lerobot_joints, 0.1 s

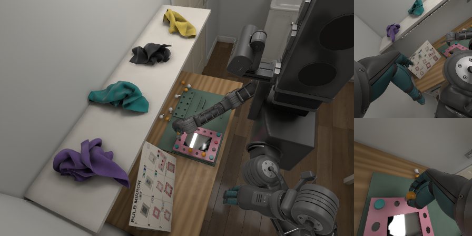R joints 27 7 -56 96 -11 -102 80, 492 -11 103, 0 0 -100, 87 -50 0, 21, tips 15 28 124, 24 64 126, 6 64 125, -10 42 56. L joints 112 134 -24 138 142 -114 23, 72 374 574, 0 0 -100, -100 0 0, 96, tips 15 12 123, 21 -106 124, 4 -106 125, -13 -107 122. Torso joints 660. Base. Camera 159 537 1250, 28 -47 -84, -93 -36 -11
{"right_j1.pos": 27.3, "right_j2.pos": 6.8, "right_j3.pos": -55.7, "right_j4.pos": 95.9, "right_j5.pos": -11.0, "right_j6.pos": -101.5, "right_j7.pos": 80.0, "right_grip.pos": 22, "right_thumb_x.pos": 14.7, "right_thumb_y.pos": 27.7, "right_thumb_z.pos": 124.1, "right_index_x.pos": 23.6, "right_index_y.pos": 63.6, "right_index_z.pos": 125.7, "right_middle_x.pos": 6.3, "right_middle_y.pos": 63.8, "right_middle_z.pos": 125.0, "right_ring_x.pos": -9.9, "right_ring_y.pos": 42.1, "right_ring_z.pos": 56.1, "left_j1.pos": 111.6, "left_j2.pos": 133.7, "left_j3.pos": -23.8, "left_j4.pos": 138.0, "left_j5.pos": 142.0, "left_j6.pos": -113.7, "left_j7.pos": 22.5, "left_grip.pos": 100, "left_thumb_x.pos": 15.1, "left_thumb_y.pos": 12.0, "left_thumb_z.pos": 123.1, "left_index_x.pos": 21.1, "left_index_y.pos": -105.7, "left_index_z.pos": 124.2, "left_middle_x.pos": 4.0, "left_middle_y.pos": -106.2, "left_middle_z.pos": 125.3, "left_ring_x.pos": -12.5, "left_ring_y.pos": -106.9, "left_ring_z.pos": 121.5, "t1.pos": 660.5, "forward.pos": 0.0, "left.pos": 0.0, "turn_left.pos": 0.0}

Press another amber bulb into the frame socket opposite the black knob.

{"right_j1.pos": 26.9, "right_j2.pos": 4.0, "right_j3.pos": -57.4, "right_j4.pos": 92.6, "right_j5.pos": -12.4, "right_j6.pos": -100.8, "right_j7.pos": 81.8, "right_grip.pos": 6, "right_thumb_x.pos": 16.3, "right_thumb_y.pos": 41.6, "right_thumb_z.pos": 120.3, "right_index_x.pos": 22.6, "right_index_y.pos": 55.4, "right_index_z.pos": 122.9, "right_middle_x.pos": 6.1, "right_middle_y.pos": 56.7, "right_middle_z.pos": 122.3, "right_ring_x.pos": -9.8, "right_ring_y.pos": 41.3, "right_ring_z.pos": 56.5, "left_j1.pos": 111.7, "left_j2.pos": 133.7, "left_j3.pos": -23.8, "left_j4.pos": 138.1, "left_j5.pos": 142.0, "left_j6.pos": -113.7, "left_j7.pos": 22.5, "left_grip.pos": 100, "left_thumb_x.pos": 15.1, "left_thumb_y.pos": 12.0, "left_thumb_z.pos": 123.1, "left_index_x.pos": 21.1, "left_index_y.pos": -105.7, "left_index_z.pos": 124.2, "left_middle_x.pos": 4.0, "left_middle_y.pos": -106.2, "left_middle_z.pos": 125.3, "left_ring_x.pos": -12.5, "left_ring_y.pos": -106.9, "left_ring_z.pos": 121.5, "t1.pos": 660.6, "forward.pos": 0.0, "left.pos": 0.0, "turn_left.pos": 0.0}
